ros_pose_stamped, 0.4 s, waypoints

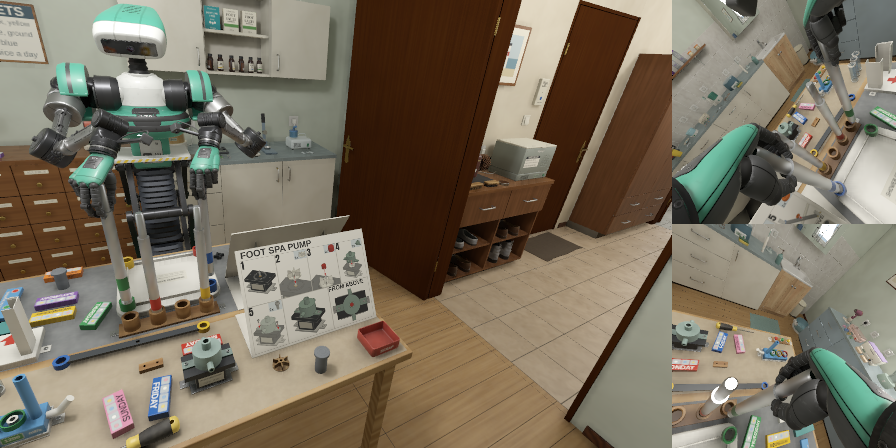R 624 -135 378, 1 0 -100, 84 -54 1, 19, tips 15 28 124, 24 64 125, 5 62 125, -10 42 56, -22 41 51. L 566 105 376, 1 0 -100, -90 43 -1, 20, tips 15 -28 124, 24 -64 125, 6 -62 125, -10 -43 56, -22 -42 51. Base. Camera 1572 -29 772, -77 46 -44, 48 87 8
right_pose: {position: {x: 0.6241, y: -0.1355, z: 0.3783}, orientation: {x: 0.878, y: 0.479, z: 0.004, w: 0.002}}
right_gripper: {position: 0.0194}
right_thumb: {thumb_x: 0.0151, thumb_y: 0.0284, thumb_z: 0.1238}
right_index: {index_x: 0.0237, index_y: 0.0642, index_z: 0.1252}
right_middle: {middle_x: 0.0052, middle_y: 0.0615, middle_z: 0.1251}
right_ring: {ring_x: -0.0102, ring_y: 0.0421, ring_z: 0.0563}
right_little: {little_x: -0.0218, little_y: 0.0415, little_z: 0.0512}
left_pose: {position: {x: 0.5659, y: 0.1047, z: 0.3756}, orientation: {x: -0.535, y: 0.845, z: -0.003, w: 0.001}}
left_gripper: {position: 0.0197}
left_thumb: {thumb_x: 0.0149, thumb_y: -0.0283, thumb_z: 0.1242}
left_index: {index_x: 0.0240, index_y: -0.0635, index_z: 0.1253}
left_middle: {middle_x: 0.0056, middle_y: -0.0624, middle_z: 0.1252}
left_ring: {ring_x: -0.0101, ring_y: -0.0431, ring_z: 0.0560}
left_little: {little_x: -0.0222, little_y: -0.0418, little_z: 0.0506}
base: {forward: 0.0000, left: 0.0000, turn_left: 0.000}

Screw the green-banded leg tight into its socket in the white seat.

right_pose: {position: {x: 0.6081, y: -0.1375, z: 0.3843}, orientation: {x: 0.793, y: 0.609, z: 0.004, w: 0.002}}
right_gripper: {position: 0.0052}
right_thumb: {thumb_x: 0.0168, thumb_y: 0.0492, thumb_z: 0.1173}
right_index: {index_x: 0.0220, index_y: 0.0531, index_z: 0.1219}
right_middle: {middle_x: 0.0052, middle_y: 0.0513, middle_z: 0.1208}
right_ring: {ring_x: -0.0096, ring_y: 0.0416, ring_z: 0.0564}
right_little: {little_x: -0.0212, little_y: 0.0408, little_z: 0.0519}
left_pose: {position: {x: 0.5656, y: 0.1048, z: 0.3759}, orientation: {x: -0.537, y: 0.843, z: -0.004, w: 0.002}}
left_gripper: {position: 0.0048}
left_thumb: {thumb_x: 0.0162, thumb_y: -0.0500, thumb_z: 0.1172}
left_index: {index_x: 0.0223, index_y: -0.0528, index_z: 0.1221}
left_middle: {middle_x: 0.0054, middle_y: -0.0507, middle_z: 0.1202}
left_ring: {ring_x: -0.0102, ring_y: -0.0433, ring_z: 0.0559}
left_little: {little_x: -0.0218, little_y: -0.0418, little_z: 0.0505}
base: {forward: -0.0004, left: 0.0008, turn_left: 0.000}
